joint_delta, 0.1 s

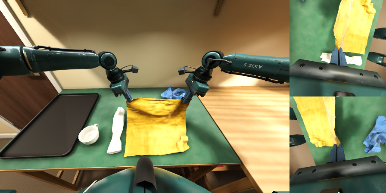R joints 107 49 -108 96 -69 75 -47, 484 -203 976, -1 24 -97, 100 0 -1, 2. L joints 109 32 -112 93 117 -63 142, 489 75 978, 0 -33 -94, -100 1 0, 2. Torso joints 373. Base. Head 0 40. Camera 114 0 1311, 77 0 -64, 0 -100 0

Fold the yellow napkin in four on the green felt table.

R471472500445495487471498 L468479503443497501467498
